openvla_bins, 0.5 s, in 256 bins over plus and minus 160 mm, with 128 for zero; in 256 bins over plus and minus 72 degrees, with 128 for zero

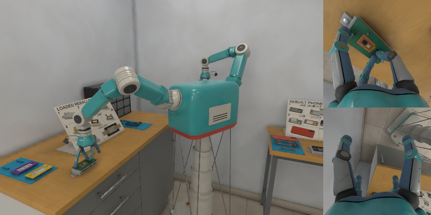R 363 -172 1673, 2 97 26, -82 16 -55, 126, tips 0 -73 123, 72 0 123, 0 72 123, -72 0 123. L -366 252 989, 2 97 25, -90 -9 42, 2, tips 0 7 123, 76 0 121, 0 -9 123, -75 0 121. Base. Camera 536, -2 -97 -26

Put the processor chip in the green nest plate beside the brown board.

128 128 128 128 128 128 255 128 128 128 128 128 128 128 128 128 128 128 128 127 131 129 128 128 128 0 128 128 128 128 128 128 128 128 128 128 128 128 128 128 128
